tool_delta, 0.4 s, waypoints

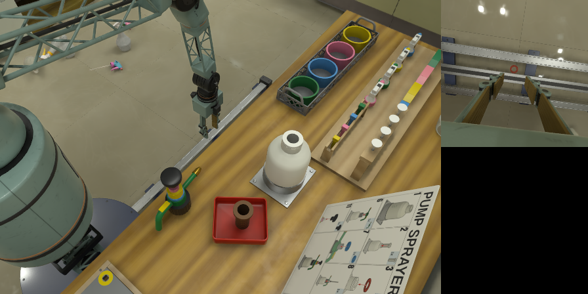R -78 1375 1027, 0 100 0, 63 0 77, 64. Base. Camera 1597, -2 83 56, 100 2 0

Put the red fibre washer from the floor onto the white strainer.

R500500597500500500500 B500500500
